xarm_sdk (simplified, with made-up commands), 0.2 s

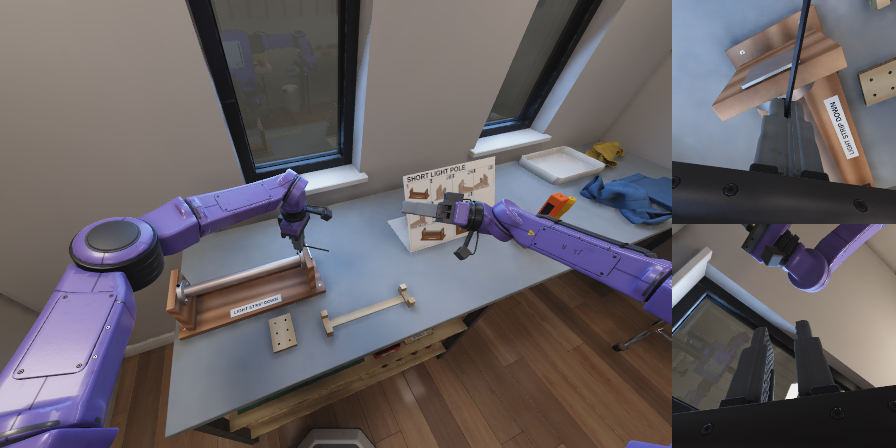R 569 -171 379, 27 96 -5, -71 24 66, 22. L 608 112 196, -1 1 -100, -96 27 1, 3. Base. Head 0 45. Camera 132 0 761, 71 0 -71, 0 -100 0
right.set_servo_cartesian([569.1, -170.7, 379.1, 94.7, 48.5, 167.9])
right.set_gripper_position(199)
left.set_servo_cartesian([607.6, 112.0, 196.0, 179.4, 0.2, -105.5])
left.set_gripper_position(31)
base.move(0.0, 0.0, 0.0)
head.move(0.0, 45.0)

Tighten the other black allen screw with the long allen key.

right.set_servo_cartesian([569.1, -170.7, 379.2, 94.7, 48.5, 168.0])
left.set_servo_cartesian([607.6, 111.9, 199.8, 179.8, 0.3, -103.7])
left.set_gripper_position(0)
